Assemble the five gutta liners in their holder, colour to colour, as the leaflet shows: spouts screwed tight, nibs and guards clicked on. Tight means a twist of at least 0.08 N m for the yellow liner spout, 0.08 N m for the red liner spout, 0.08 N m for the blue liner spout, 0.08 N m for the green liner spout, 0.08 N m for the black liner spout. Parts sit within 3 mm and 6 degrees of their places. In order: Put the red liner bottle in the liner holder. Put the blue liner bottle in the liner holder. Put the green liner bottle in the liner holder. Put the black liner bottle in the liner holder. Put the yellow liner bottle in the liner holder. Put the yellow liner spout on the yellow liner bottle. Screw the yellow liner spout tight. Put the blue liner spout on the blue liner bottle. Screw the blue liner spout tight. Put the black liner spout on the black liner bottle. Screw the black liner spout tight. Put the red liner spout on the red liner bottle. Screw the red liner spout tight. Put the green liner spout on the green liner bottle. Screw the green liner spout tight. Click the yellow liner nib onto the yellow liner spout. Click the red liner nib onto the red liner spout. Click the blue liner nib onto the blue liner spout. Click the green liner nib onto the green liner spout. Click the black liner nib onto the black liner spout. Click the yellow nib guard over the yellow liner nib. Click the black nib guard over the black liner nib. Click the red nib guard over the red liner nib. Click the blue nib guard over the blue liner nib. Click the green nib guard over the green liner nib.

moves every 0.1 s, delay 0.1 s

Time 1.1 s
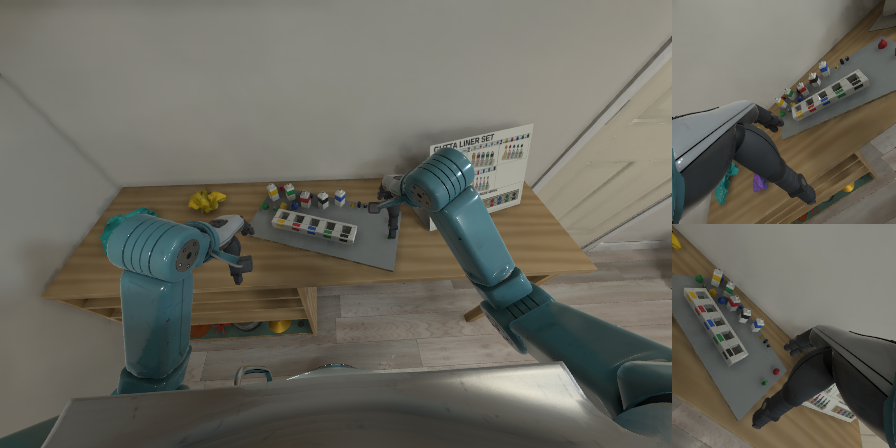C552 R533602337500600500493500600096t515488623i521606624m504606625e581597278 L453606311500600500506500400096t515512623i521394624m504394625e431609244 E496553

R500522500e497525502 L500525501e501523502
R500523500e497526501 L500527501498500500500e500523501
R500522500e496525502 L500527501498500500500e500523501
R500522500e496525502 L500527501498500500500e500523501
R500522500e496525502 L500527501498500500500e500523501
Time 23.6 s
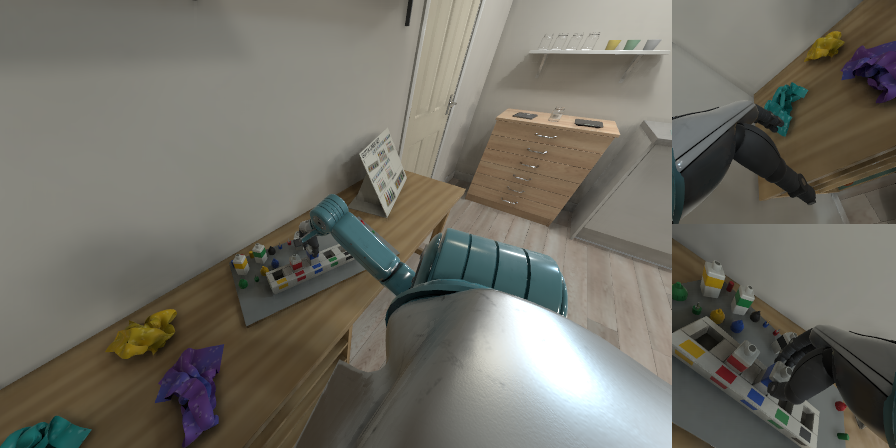C537 R483624376502600500449501586025t514526624i524566625m506566625e549605319 L415614227505600497587494450096t515512623i521394624m504394625e458616174 E440538

R500510500
R500506499
hold
R500501500
hold
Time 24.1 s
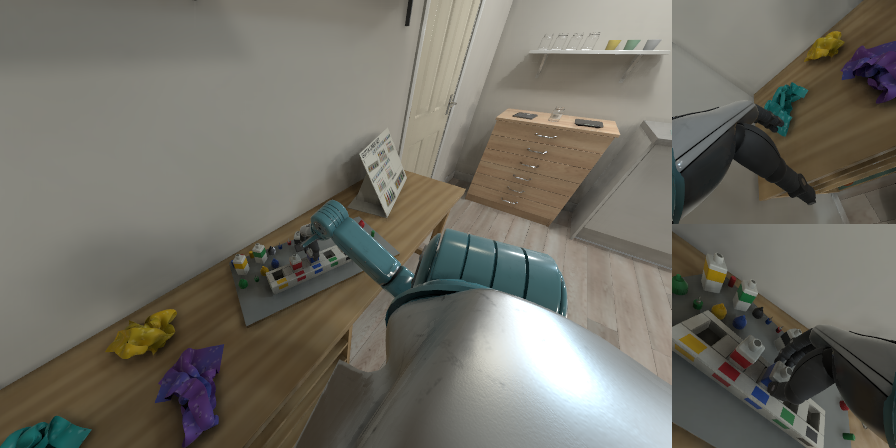C537 R483627376502600500450501586025t514526624i524566625m506566625e550606318 L415614227505600497587494450096t515512623i521394624m504394625e458616174 E440538

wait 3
Rt501506498i499497499m500497499
R500502500t501500500i500499500m500499500
Rt500499500i500501500m500501500
Rt500499500i500502500m500502500
Rt500498500i500503500m500503500
Rt500497500i500503500m500503500
Rt500496500i500506500m500505500
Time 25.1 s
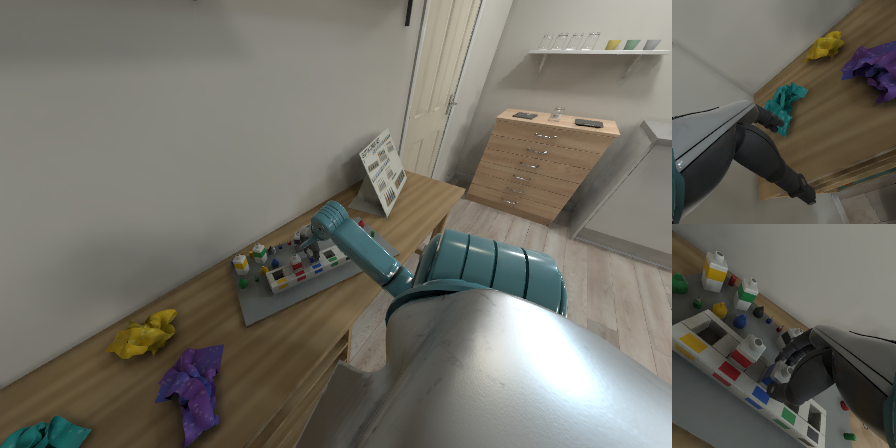C537 R483627376502600500449501586030t514524624i524568625m506569625e550606318 L415614227505600497587494450096t515512623i521394624m504394625e458616174 E440538

R500499500
R500493500i500503500
R500485500
R497474500500497500500
R494467501500493500500t501498500i500502500m500502500
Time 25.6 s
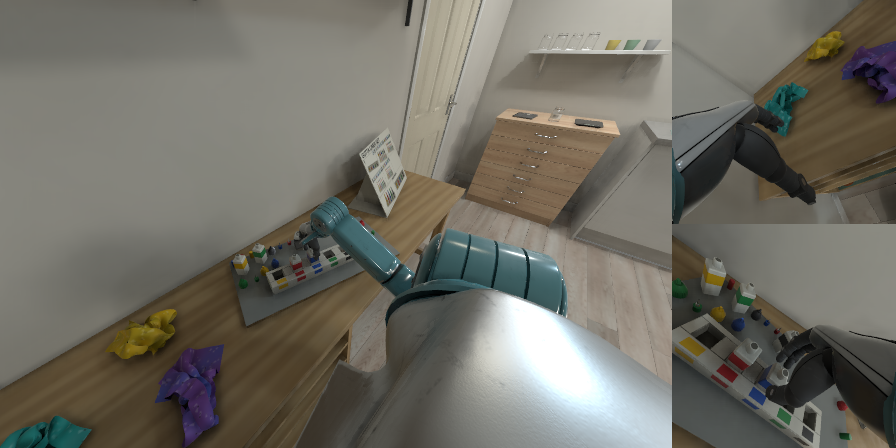C537 R483623376502600500449501586038t514520624i524574625m506573625e549606319 L415614228505600497587494450096t515512623i521394624m504394625e458616174 E440538

R485468504500488500500
R473477505500484500500
R464489506500481500500
R461500507500481501500
R460506507500481501500
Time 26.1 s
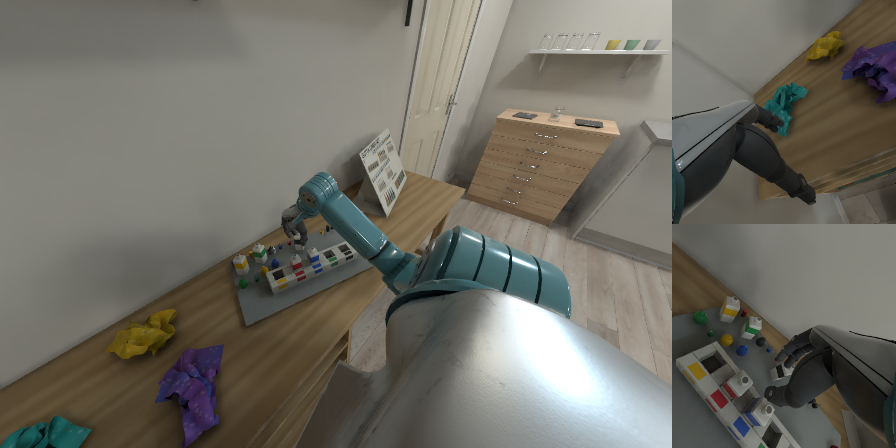C537 R470612378502600501429501570042t515518624i524576625m506575625e542599330 L415614228505600497587494450096t515512623i521394624m504394625e458616174 E440538

R460508507500481501500
R460508507500481501500
R459508507500481501500
R460508507500481501500
R461508507500481501500
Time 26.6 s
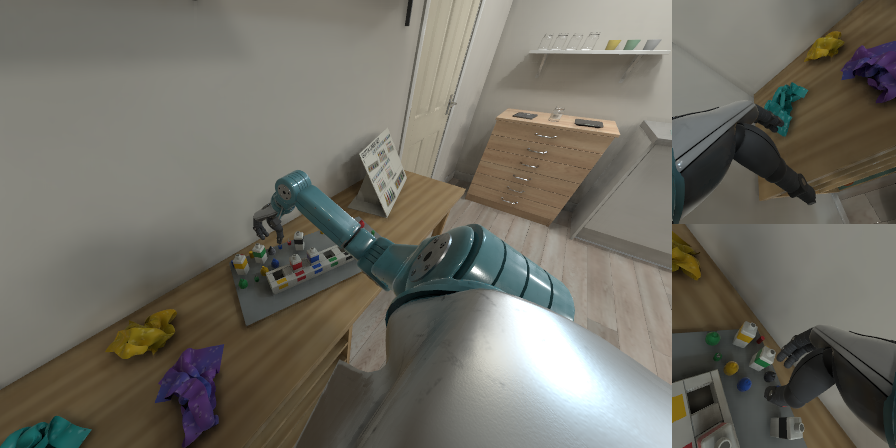C537 R450616382502600500409501542042t515518624i524576625m506575625e528594336 L415614227505600497587494450096t515512623i521394624m504394625e458616174 E440538

R469507505500485501500
R478505503500490501500
R488503502500494501500
R495502501
R498501500
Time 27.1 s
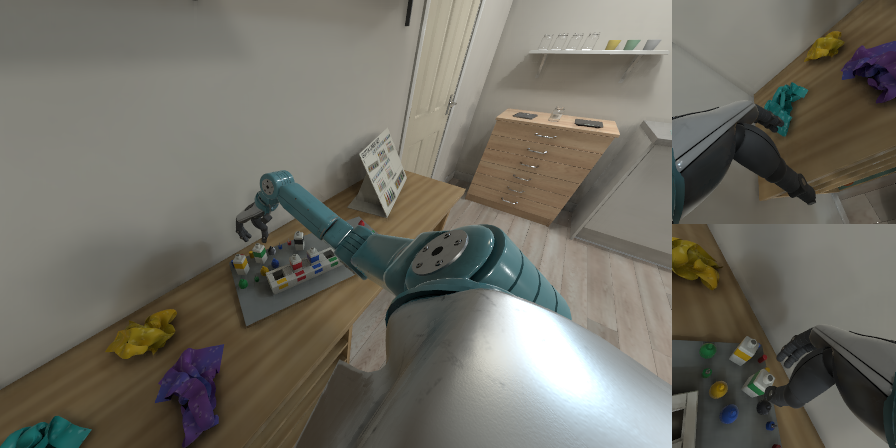C537 R438618384501600500403500523042t515518624i524576625m506575625e516588339 L415614227505600497587494450096t515512623i521394624m504394625e458616174 E440538

hold
hold
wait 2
R500508500
R500516499
R501522499
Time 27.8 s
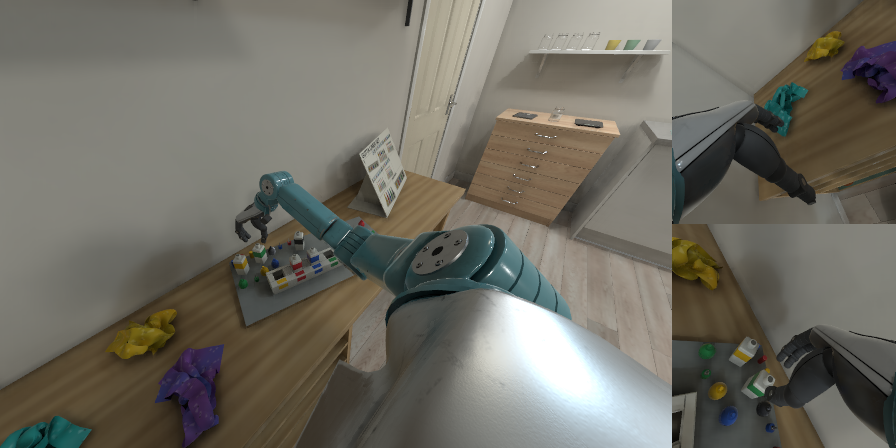C537 R437618384500600500403500523042t515518624i524576625m506575625e515588338 L415614227505600497587494450096t515512623i521394624m504394625e458616174 E440538

R501523500t500502500i500497500m500498500
R500519500t500508500i500492500m500492500
R500512500t500502500i500497500m500498500
R500506500t500505500i499498500m500498500
R500503500t500500501i500498500m500498500
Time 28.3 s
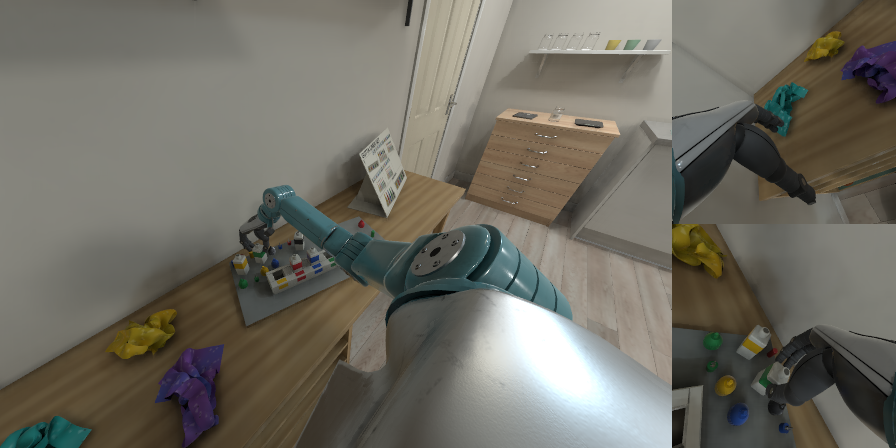C537 R438629384500600500403500523032t515523624i524570625m506570625e516591336 L415614227505600497587494450096t515512623i521394624m504394625e458616174 E440538

Rt500503500i500495500m500496500
Rt500503500i500495500m500496500
Rt500505500i500495500m500495500
Rt500502500i500499500m501500500
Rt500506499i500497499m500498499
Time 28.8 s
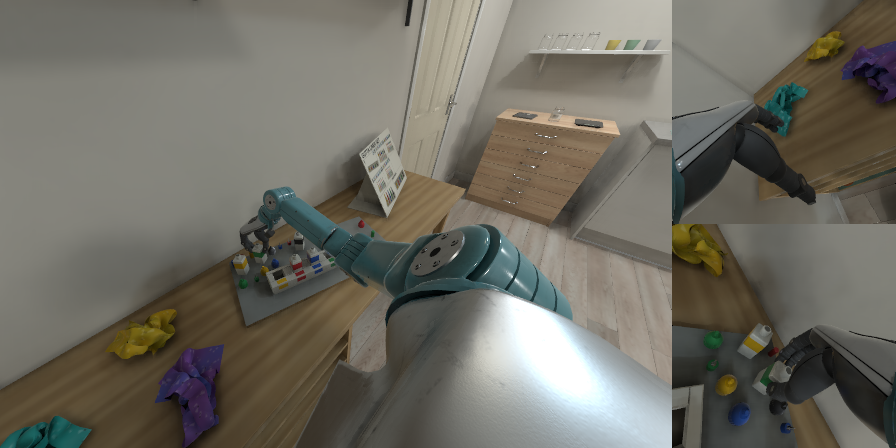C537 R437630384500600500403500523028t515524624i524567626m506567625e516591336 L415614228505600497587494450096t515512623i521394624m504394625e458616174 E440538

R501496500t501511497i499495498m500496498
R503488500t501513497i499494498m499495498
R511479500500504500500t501513497i499493498m500493498
R522472500500509500500i499492498
R534472500500514500500
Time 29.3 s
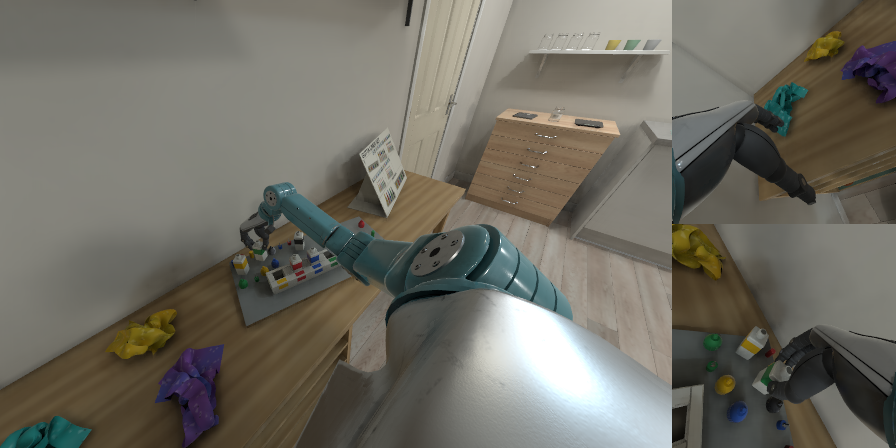C537 R439625384500600500403500525025t515526624i524566625m506567625e518591337 L415614227505600497587494450096t515512623i521394624m504394625e458616174 E440538

R542476499500518500500
R546481499499520500500
R547482500499520500500
R548482501500520500500
R548482500500520499500e528505492
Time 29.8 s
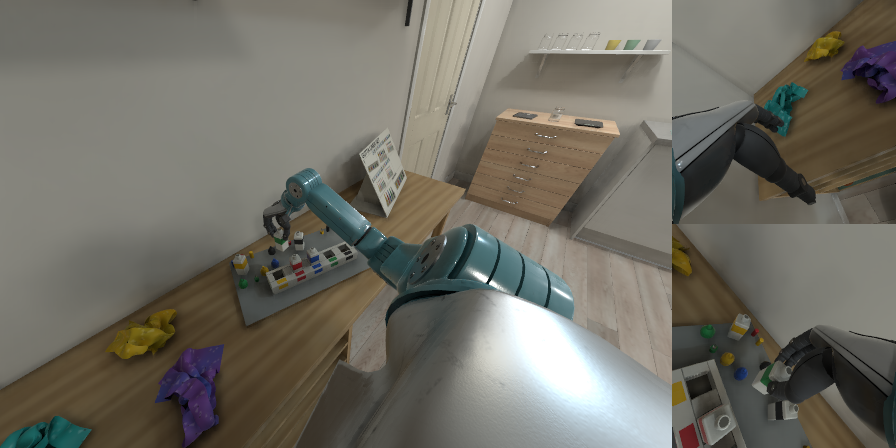C537 R458614384500600500414500550025t515526624i524566625m507566625e536594336 L415614227505600497587494450096t515512623i521394624m504394625e458616174 E440538

R548482500499520499500
R547483500499521499500
R547489500499520499500
R546500500500518499500
R537517500500513500500
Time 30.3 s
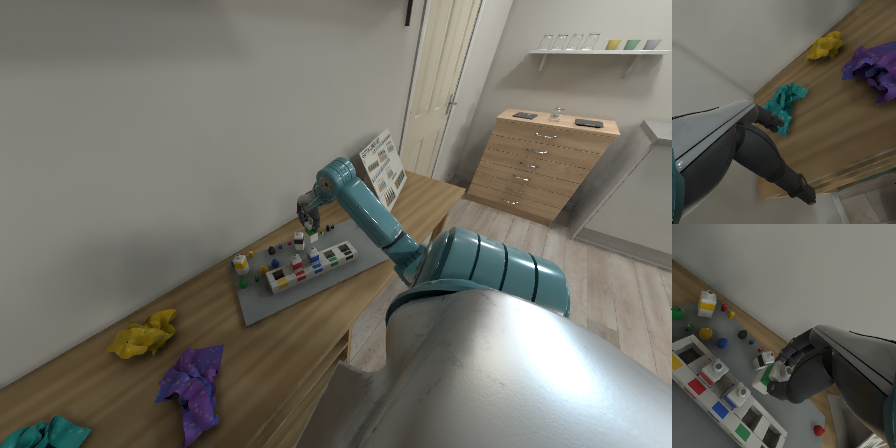C537 R485604384500600500440500580025t515526624i524566625m507566625e550596332 L415613227505600497587494450096t515512623i521394624m504394625e458616174 E440538

R522533500
R509537500
R502530500
R500518500
R500508500
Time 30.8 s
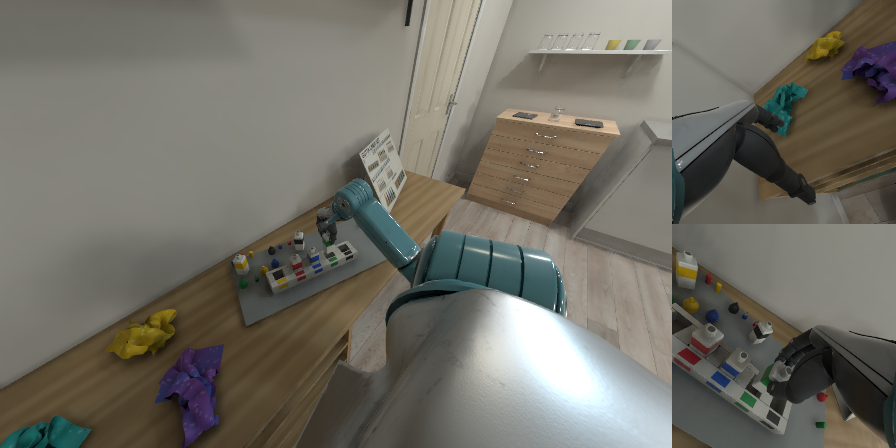C537 R496617384500600500449500586025t515526624i524566625m507566625e557602321 L415613227505600497587494450096t515512623i521394624m504394625e458616174 E440538

hold
R500501500
Rt502513497i499494499
hold
hold
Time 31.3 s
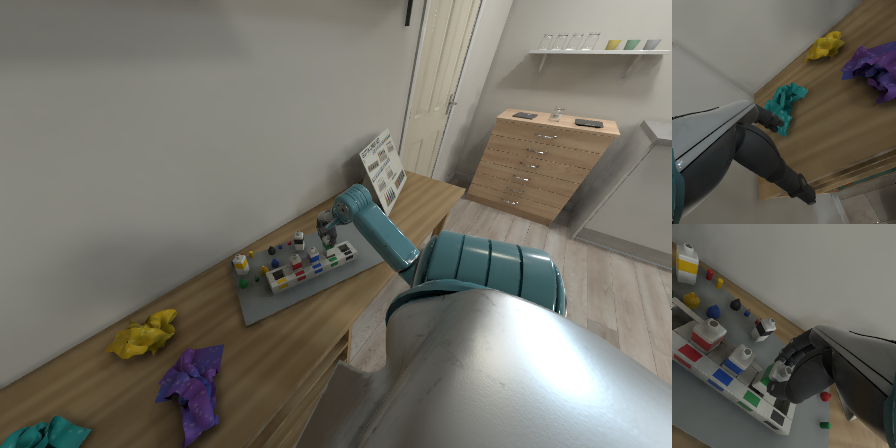C537 R495620384500600500449500586025t515526624i524566625m507566625e557602320 L415613227505600497587494450096t515512623i521394624m504394625e458616174 E440538

hold
R500502499500502499500
R500504499500503498500
R500506499
R500506499
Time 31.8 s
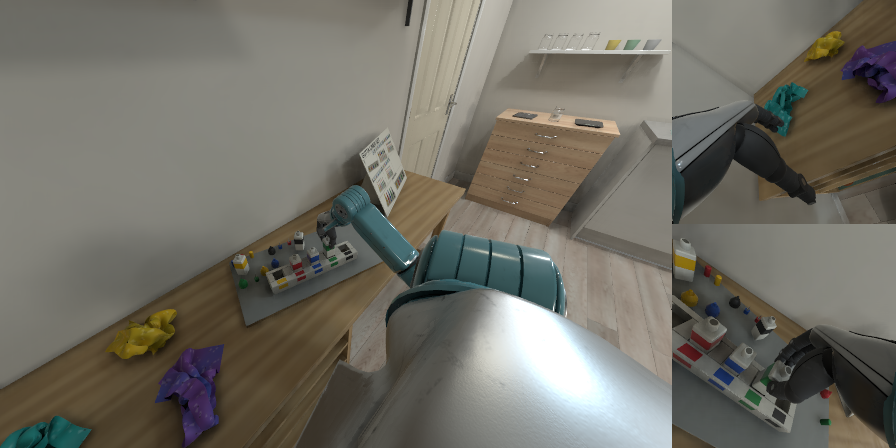C537 R496621384502600500451501587025t516526624i524566626m507566625e557603320 L415613227505600497587494450096t515512623i521394624m504394625e458616174 E440538

R500509499
R500510500
R501511500500500500500
R501510500
hold
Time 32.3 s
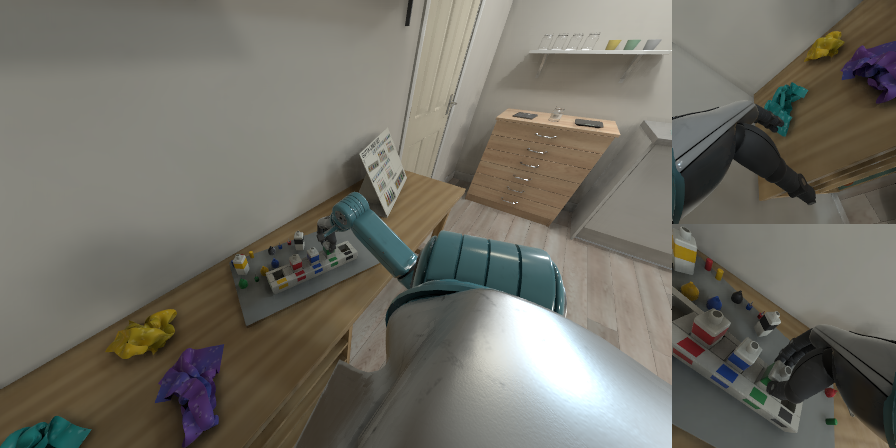C537 R496625384502600500451500587025t516526624i524566626m507566625e557604318 L415614227505600497587494450096t515512623i521394624m504394625e458616174 E440538

R500503500
hold
hold
R500500499
hold
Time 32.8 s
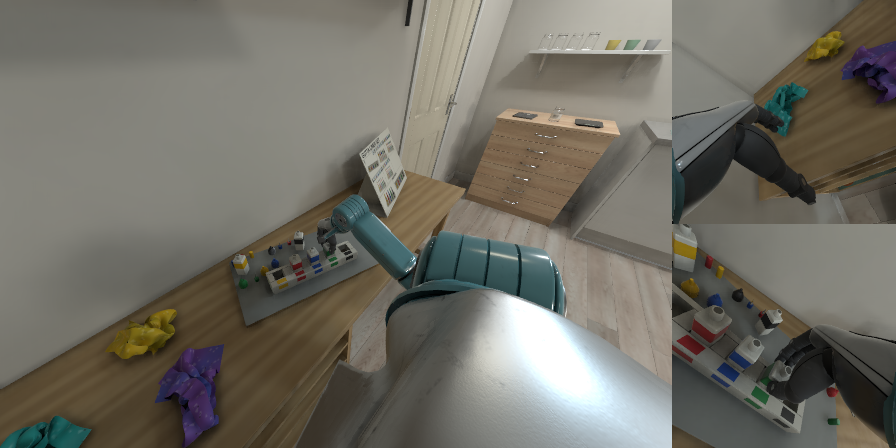C537 R496627384502600501451500587025t516526624i524566626m507566625e557604317 L415613227505600497587494450096t515512623i521394624m504394625e458616174 E440538

hold
R500501500t501510498i500495499m499496499
Rt500503500i500498500m500499500
Rt500499500i500501500m500501500
Rt500499500
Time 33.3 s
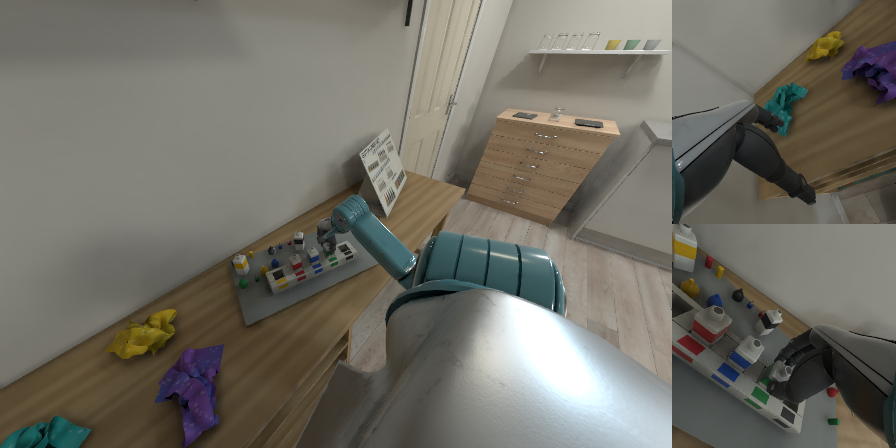C537 R496627384502600501451500587026t515525625i524567626m507567625e557604317 L415613228505600497587494450096t515512623i521394624m504394625e458616174 E440538

Rt500498500i500502500m500502500
Rt500498500i500503500m500502500
R500501500t500494500i500507500m500506500
R500500500t500496500i500505500m500505500
R500494500
R500485500
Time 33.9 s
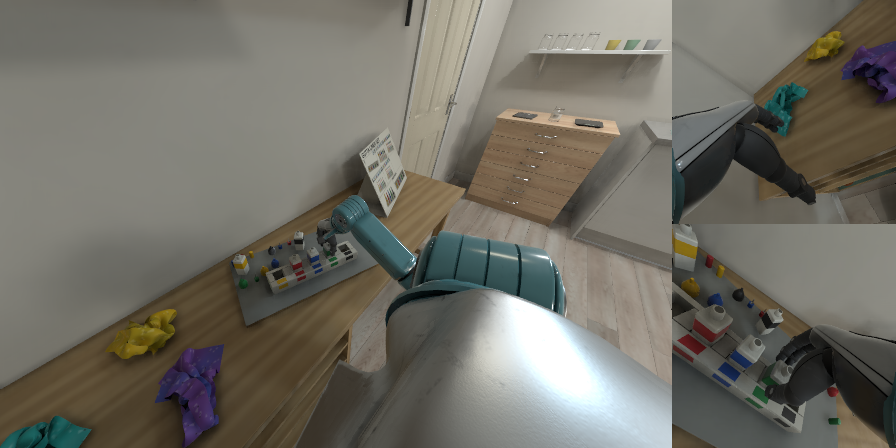C537 R496627384502600500451501587038t515520625i524574626m507573625e557604317 L415613227505600497587494450096t515512623i521394624m504394625e458616174 E440538

R498473502500503500500
R494465504500507500500
R483470510500513500500t500498500i500502500m500501500
R472482517500517500500
R464496523500518500500
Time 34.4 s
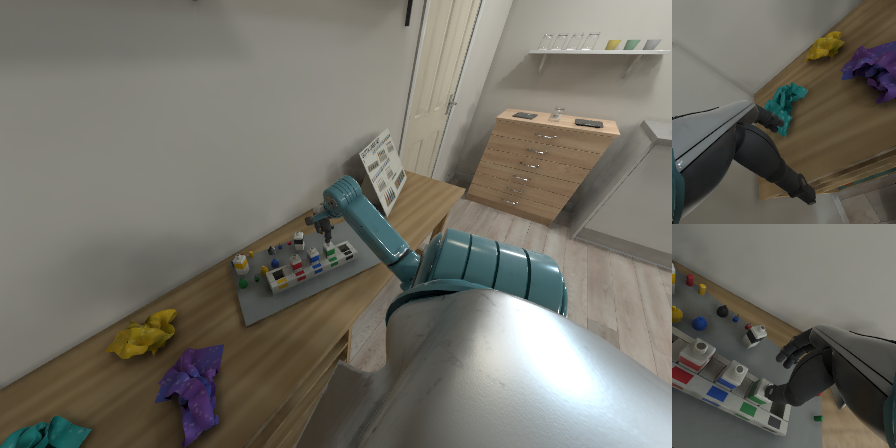C537 R492614385501600500460500592039t515520625i524574626m507574625e551601324 L415613228505600497587494450096t515512623i521394624m504394625e458616174 E440538

R462506524500519501500
R463511523500518501500
R465512521501517501500
R472509516501513500500
R481507511501509500500
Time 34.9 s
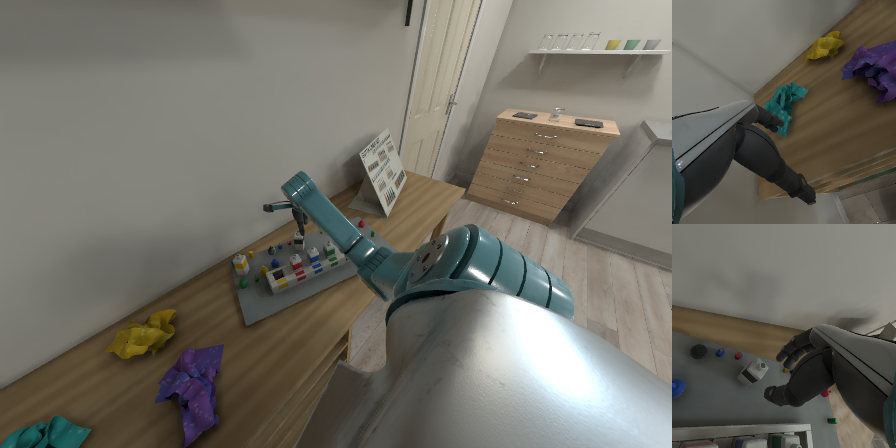C537 R472617398501600499495501600042t515518625i524576626m507575625e528598332 L415613227505600497587494450096t515512623i521394624m504394625e458616174 E440538

R490504506
R496502503501502501500
hold
R499501500
hold
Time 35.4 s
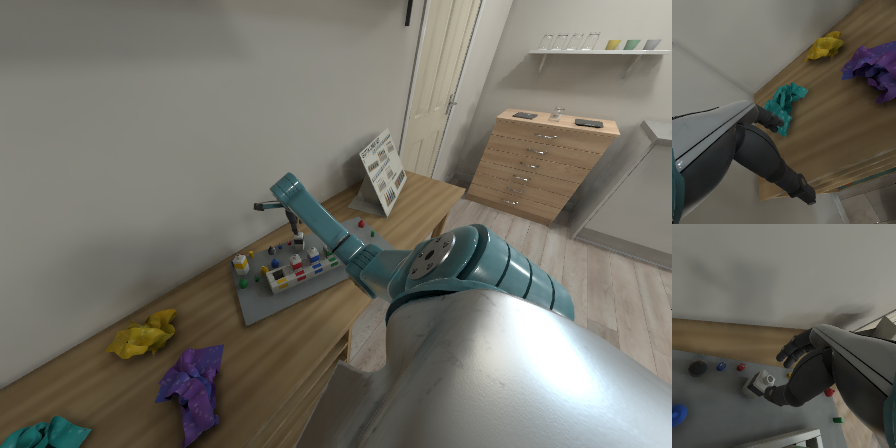C537 R469618400500600500501500600042t515518625i524576626m507575625e521596333 L415613227505600497587494450096t515512623i521394624m504394625e458616174 E440538

hold
hold
R500508499
R500516499500499500500
R500522499
R500523500t500504500i500496500m500497500
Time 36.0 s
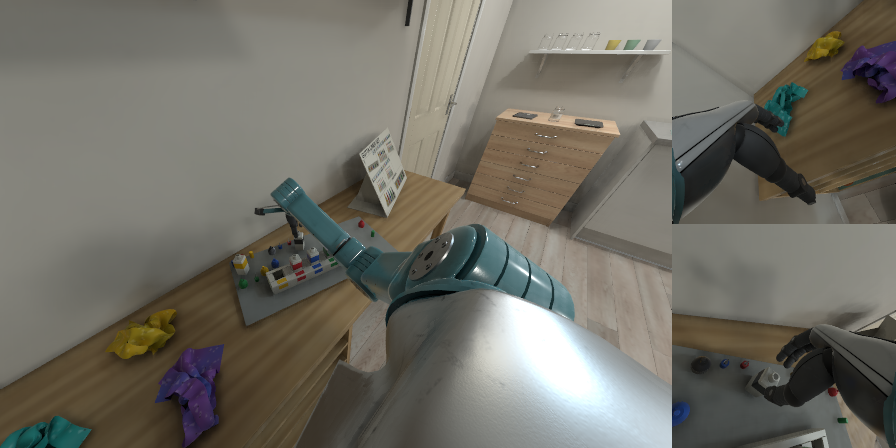C537 R468623400500600500500500600042t515518625i524576626m507575625e522597332 L415613227505600497587494450096t515512623i521394624m504394625e458616174 E440538

R500519500t500509500i500493500m500491500
R500512500500500500500t500506500m500490500
R500506500t500505500i500493500m500495500
R500503500i500494500
Rt500505499i499497499m500498499
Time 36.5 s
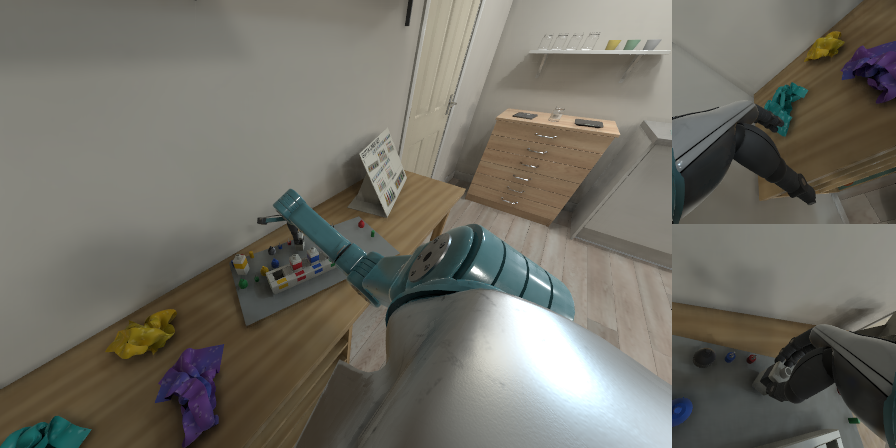C537 R468629400500600500500500600028t515524625i524568626m507567626e523599330 L415613228505600497587494450096t515512623i521394624m504394625e458616174 E440538

Rt501510497i499496498m499496498
Rt501514496i499495498m499494498
hold
Ri499493498m500494498
R501497500
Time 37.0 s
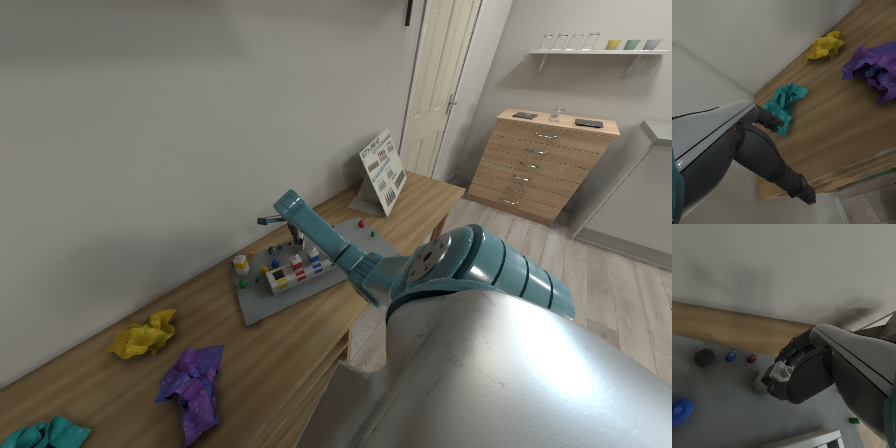C537 R468630400500600500500500600025t515527624i524567625m506567625e523599330 L415613227505600497587494450096t515512623i521394624m504394625e458616174 E440538

R503490499500499500500
R510482498500496500500
R519476496500492500500
R528474494500489500500
R535474492500487500500
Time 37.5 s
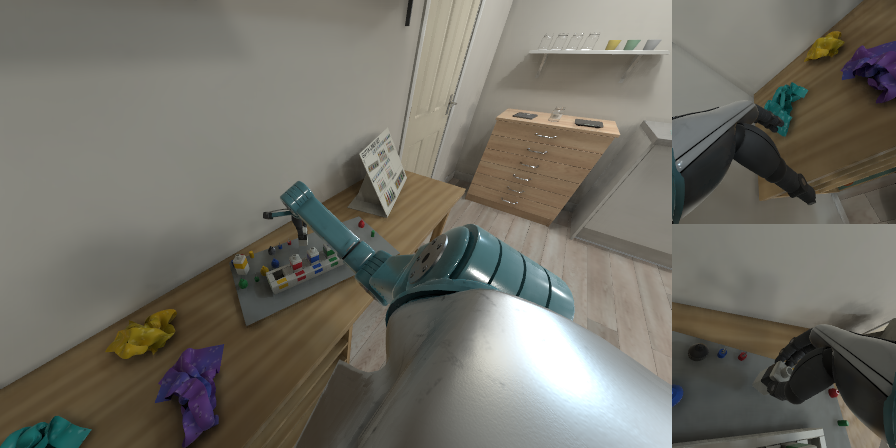C537 R474622399500600500493500600025t515526624i524567625m506566625e527599330 L415613227505600497587494450096t515512623i521394624m504394625e458616174 E440538

R539474491499487500500
R541474491499486500500
R541474491499486500500
R541475491500486499500
R540484491500487499500
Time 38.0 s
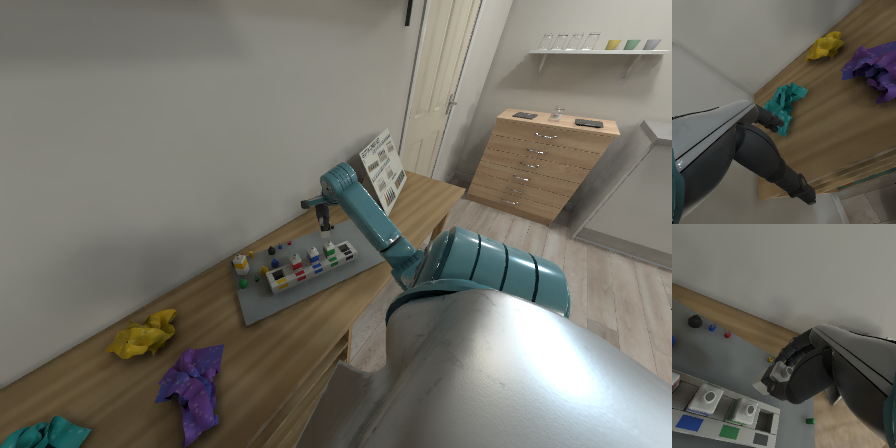C537 R494608394500600500469500595025t515526624i524567625m506566625e547598330 L415613227505600497587494450096t515512623i521394624m504394625e458616174 E440538

R538501492499487500500
R529518494499488500500
R515530497500491500500
R504531499500495499500
R500524500
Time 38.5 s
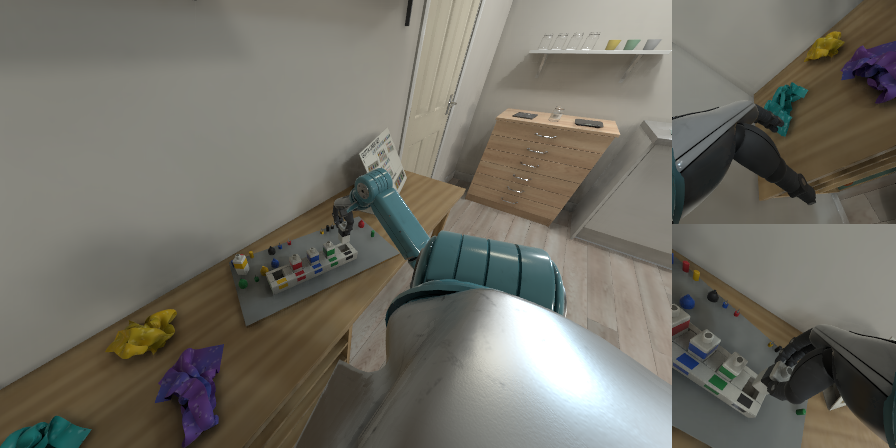C537 R508614391500600500450500587025t515526624i524567625m506566625e560600322 L415613227505600497587494450096t515512623i521394624m504394625e458616174 E440538

R500514500
R500507500
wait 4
R500500500
hold
hold
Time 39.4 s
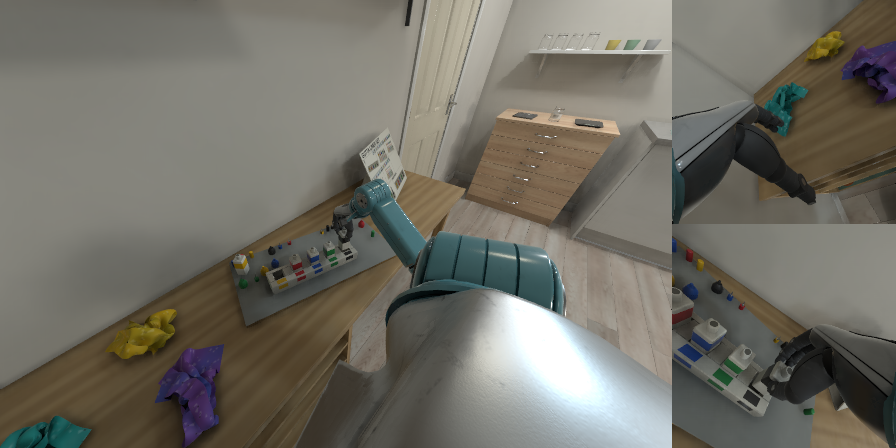C537 R508619391501600500450500586025t515526624i524567625m506566625e560601319 L415613227505600497587494450096t515512623i521394624m504394625e458616174 E440538

R500503499500498500500
R499505499501497500500
R499506499
R500506500500499500500
R500509500
R500511500
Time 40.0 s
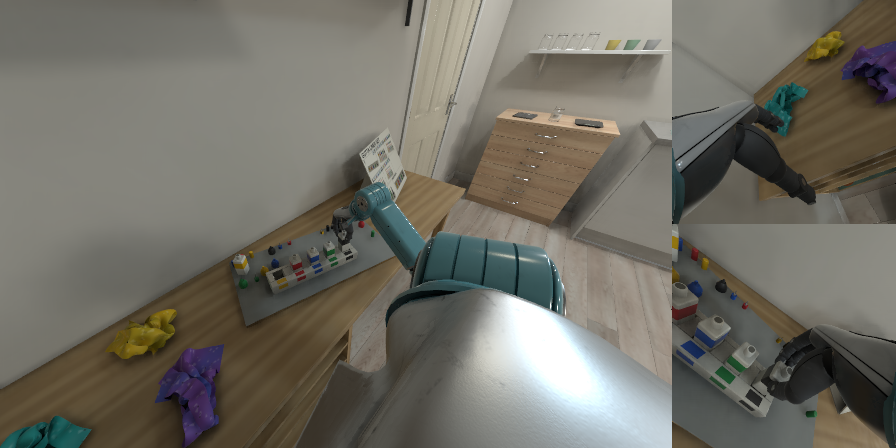C537 R508622391501600501447500585025t515526624i524567625m506566625e561602318 L415613227505600497587494450096t515512623i521394624m504394625e458616174 E440538

R500512500
R500510500
R500506500
hold
R500501500i499494499
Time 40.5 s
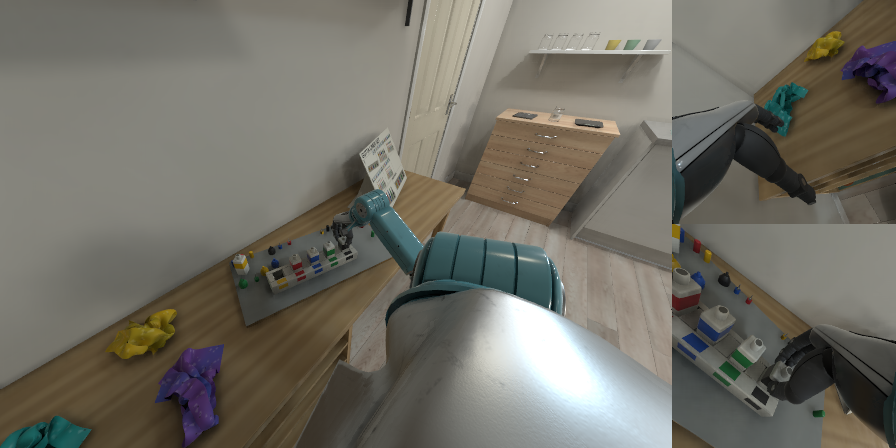C537 R508627391501600501447500585025t515526624i524567625m506566625e561603316 L415613227505600497587494450096t515512623i521394624m504394625e458616174 E440538

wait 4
R500502500t500506499i500497499m500497499
Rt500501500i500499500m500499500
Rt500499500i500501500m500501500 L500500500
Rt500499500i500502500m500502500
Rt500498500i500503500m500503500
Rt500498500i500503500m500503500
Rt500495500i500505500m500505500
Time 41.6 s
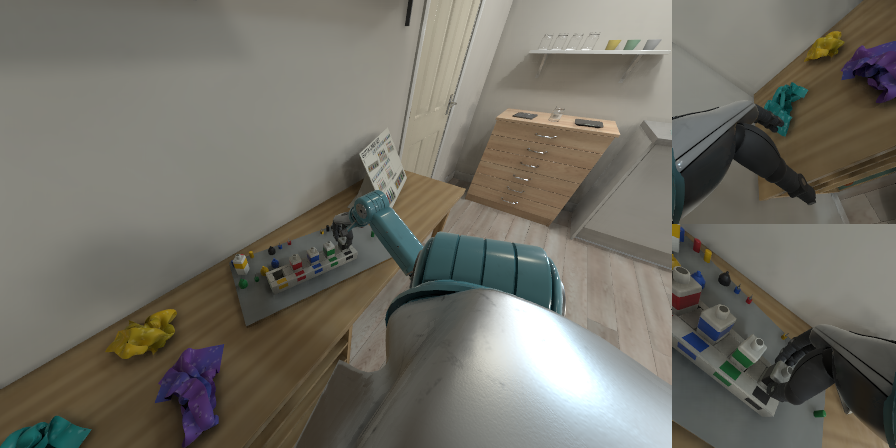C537 R508627391501600501447500585029t515524624i524569625m507568625e561603316 L415614227505600497587494450096t515512623i521394624m504394625e458616174 E440538

R500499500t500497500
R500492500
R500483500
R496470499500502500500m500501500
R489461498500505500500t501498500i500502500m500502500
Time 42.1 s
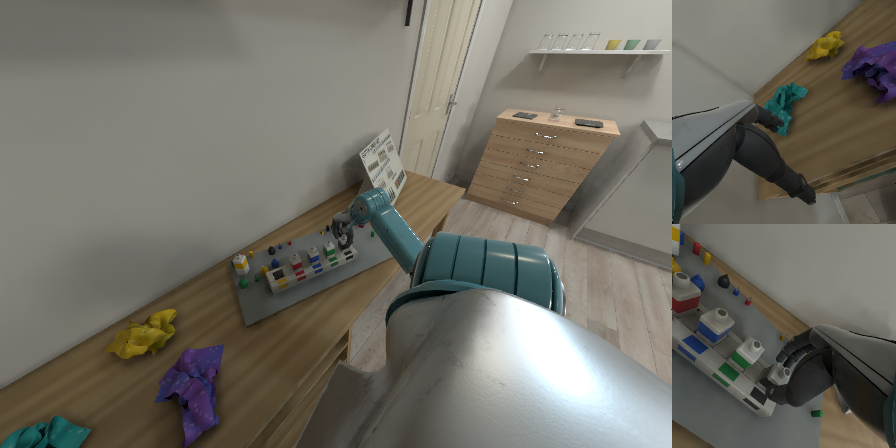C537 R508624391501600501447500585038t515521624i524574625m507573625e561602317 L415613227505600497587494450096t515512623i521394624m504394625e458616174 E440538

R474467495500508500500
R459480491500510500500i500501500
R450493489500511500500
R447501488500511500500
R446505488500511500500
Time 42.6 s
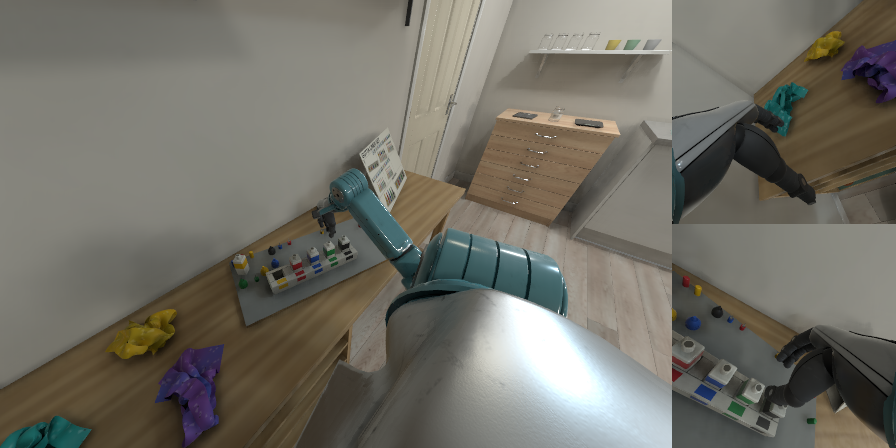C537 R492611387501600501460500592041t515519624i524575625m507575625e550600326 L415614227505600497587494450096t515512623i521394624m504394625e458616174 E440538

R446506488500511501500
R446506488500511501500
R446506487500511500500
R446506487500511500500
R447506487500511501500
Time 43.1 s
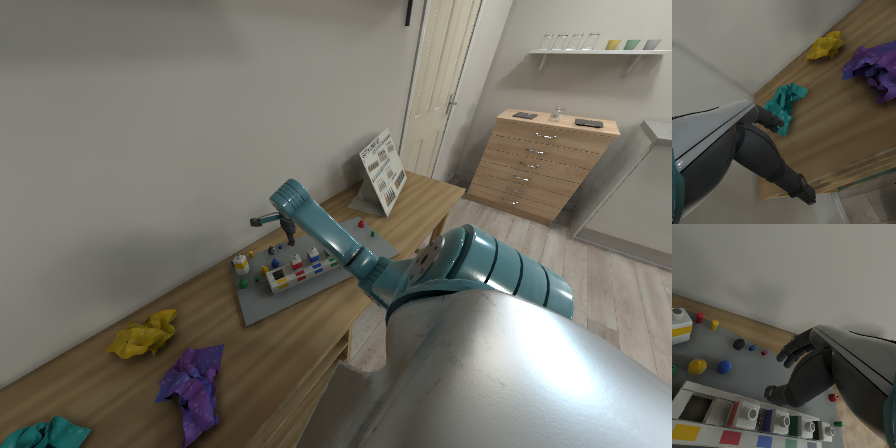C537 R467614382501600500477500597041t515519624i524575625m507575625e526601328 L415613227505600497587494450096t515512623i521394624m504394625e458616174 E440538

R447505488500511501500
R447505488500511500500
R449505488500511500500
R454505489501510501500
R465504492501507501500
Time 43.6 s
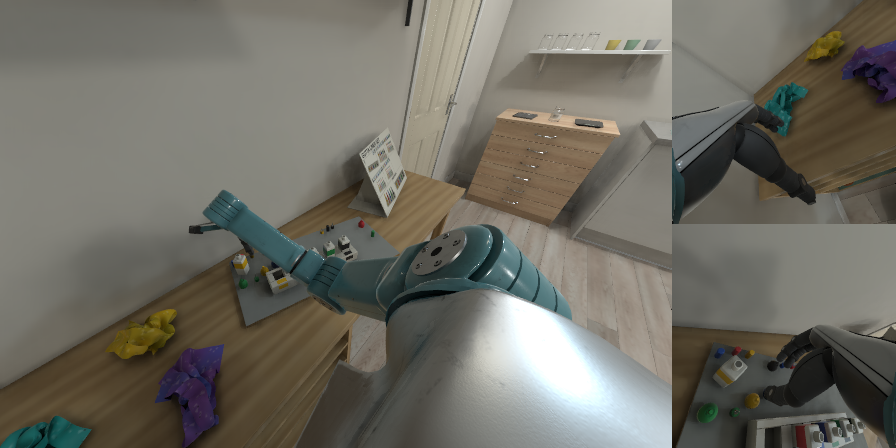C537 R437617374501600499500501600041t515519624i524575625m507575625e499595323 L415613227505600497587494450096t515512623i521394624m504394625e458616174 E440538

R477503495500504501500
R488501497500502500500
R495500499500501500500
R499500500
hold
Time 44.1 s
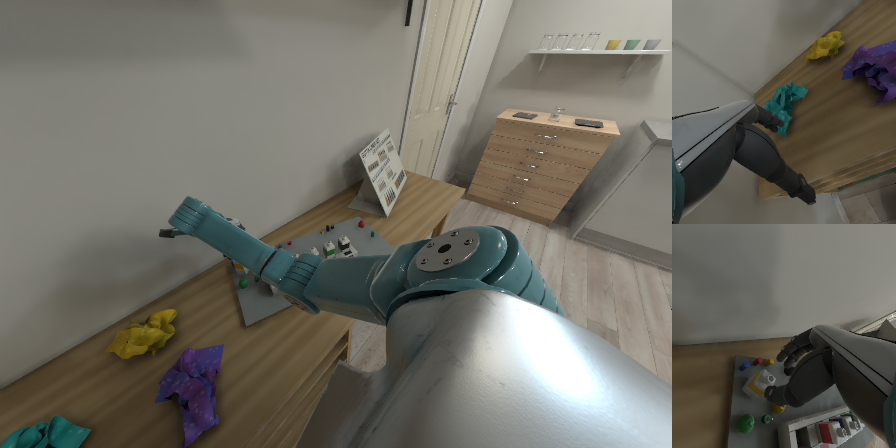C537 R426618372501600500508500600041t515519624i524575625m507575625e489590319 L415614227505600497587494450096t515512623i521394624m504394625e458616174 E440538

hold
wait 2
R500508500
R501517500
R501523500
R500522500t500503500i500497500m500498500
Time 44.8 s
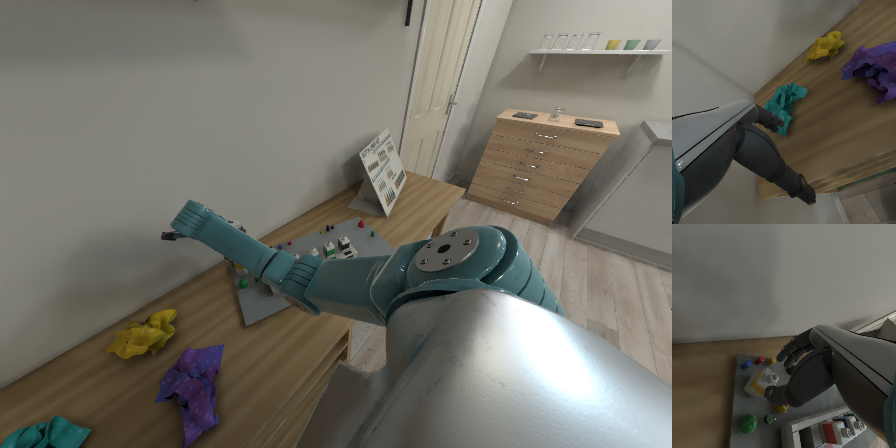C537 R426620372501600500508500600041t515519624i524575625m507575625e489591319 L415613227505600497587494450096t515512623i521394624m504394625e458616174 E440538

R500518500t500508500i500492500m500492500
R500512500t500501500i500499500m500499500
R500506500t500505499i500498499m500498499
R500503500t500502500i500496500m500497500
Ri500496500
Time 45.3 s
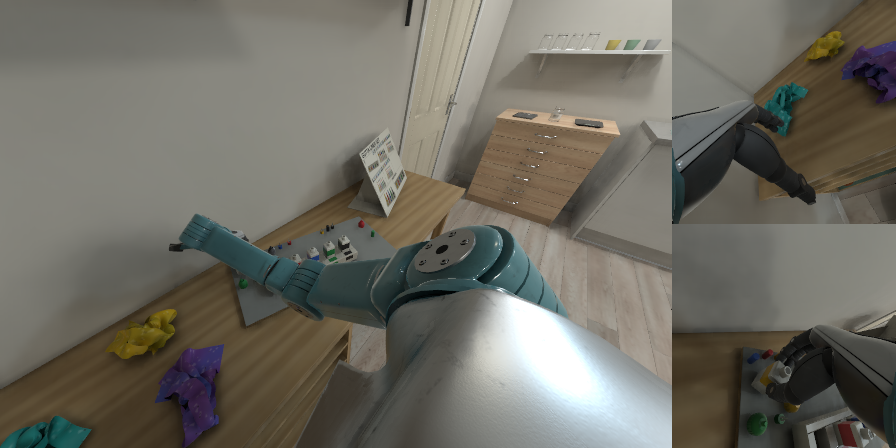C537 R426630372501600500508500600034t515523624i524572625m507572625e490593318 L415613227505600497587494450096t515512623i521394624m504394625e458616174 E440538

Rt500502501i500497501
Rt500498500i499500500m500496500
Rt500504499i500498499m500499499
Rt500509498i499495499m500497499
R500496499t501514497i500494498m500496498
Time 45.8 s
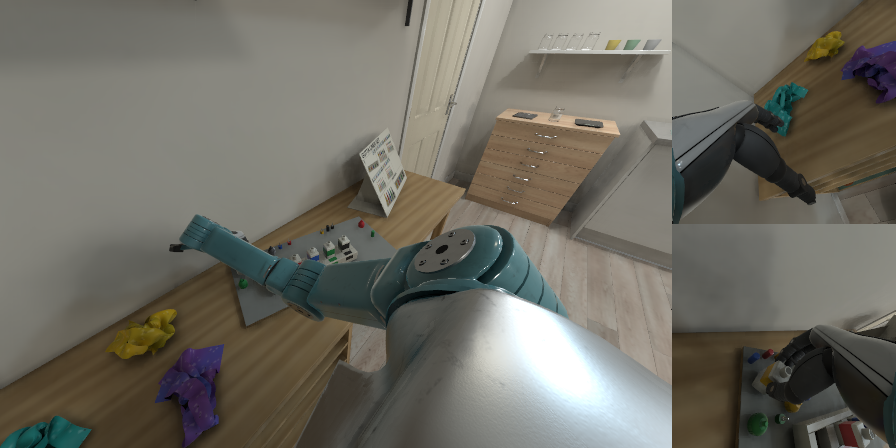C537 R426630372501600500508500600028t515524624i523568625m507567625e490593318 L415613227505600497587494450096t515512623i521394624m504394625e458616174 E440538

R501487499
R507479498500497500500i499493498m499494498
R516474496500490500500
R525477493500483500500e533516510
R532484490500480500500e542518510
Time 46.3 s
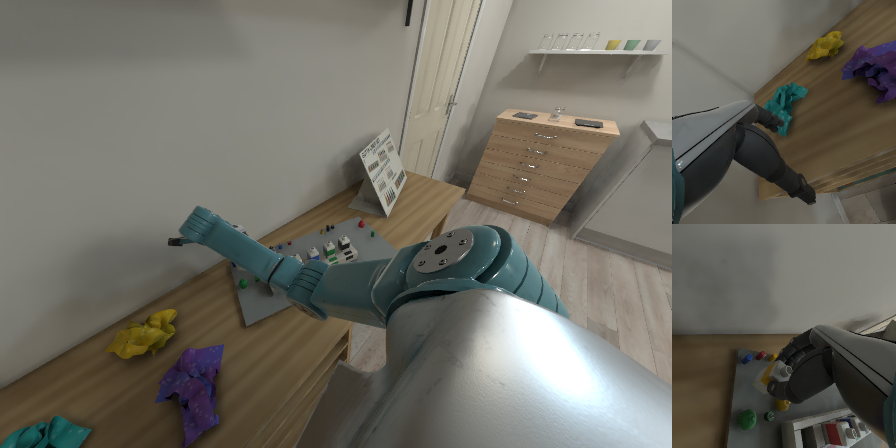C537 R429622371500600500502500600025t515526624i523567625m506567625e494594319 L415614227505600497587494450096t515512623i521394624m504394625e458616174 E440538

R537492488500480500500
R538496487499480500500
R538499487499480499500
R538501488499480499500
R533503490500483499500
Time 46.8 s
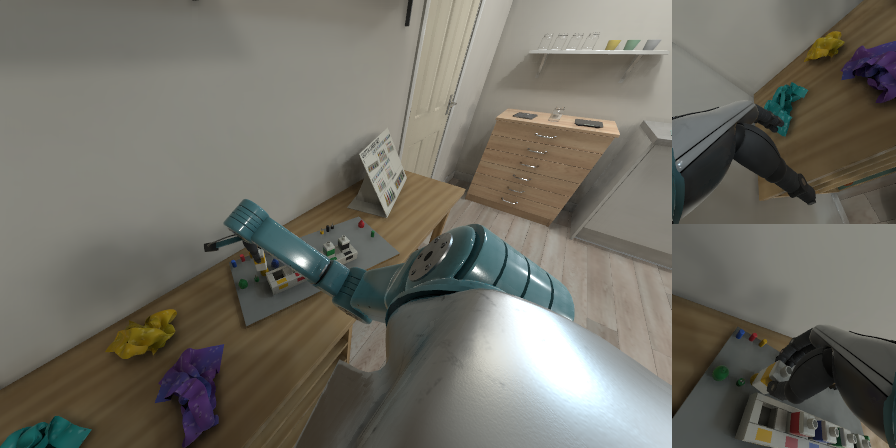C537 R447617365500600500467500594025t515526624i523567625m506567625e517604322 L415614227505600497587494450096t515512623i521394624m504394625e458616174 E440538

R523506493500489500500
R513507496499494500500
hold
R502501500
R501501500500500499500
